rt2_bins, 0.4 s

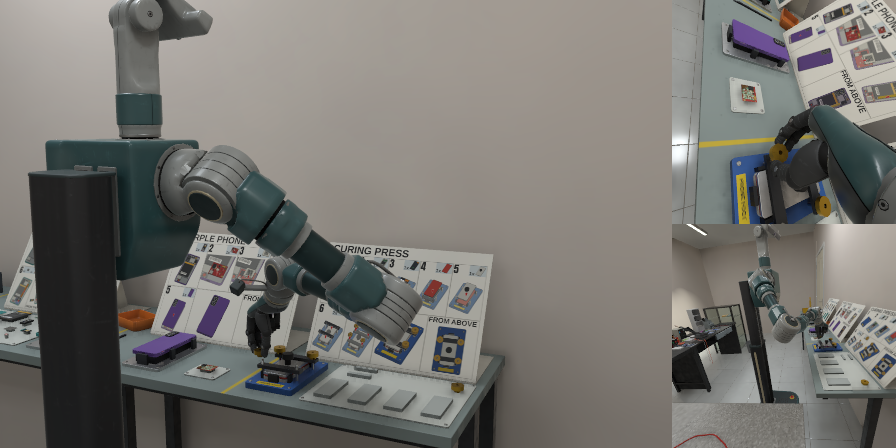R 394 8 69, 0 0 -100, 51 86 0, 19, tips 15 30 124, 24 64 125, 6 62 125, -11 43 56, -22 42 51. Base. Camera -778 -863 561, 86 50 -14, 50 -87 0

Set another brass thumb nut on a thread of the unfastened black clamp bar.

0 130 124 119 130 127 128 244 128 128 128 128 128 128 128 128 128 128 128 128 128 128 128 128 128 128
